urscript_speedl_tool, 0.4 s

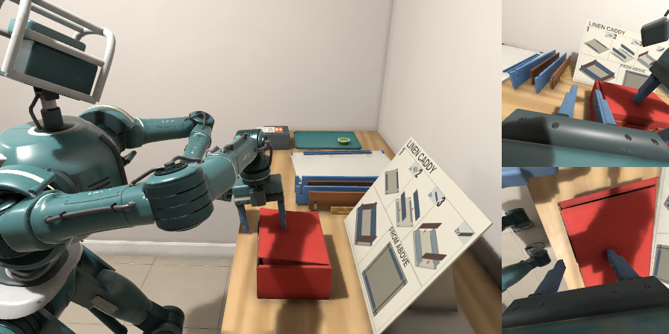R 23 484 761, 14 99 -1, 99 -14 -5, 78. L 18 457 902, 99 16 -5, -5 0 -100, 30. Base. Camera 587, -1 40 92, 100 2 0

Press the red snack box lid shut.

speedl(in_tool([0.000, -0.006, 0.034, 0.02, -0.01, 0.00]), a=5) # right
rq_move(74) # right
speedl(in_tool([0.000, 0.000, 0.000, 0.00, 0.00, 0.00]), a=5) # left
rq_move(186) # left
set_base([0.000, 0.000, 0.000])
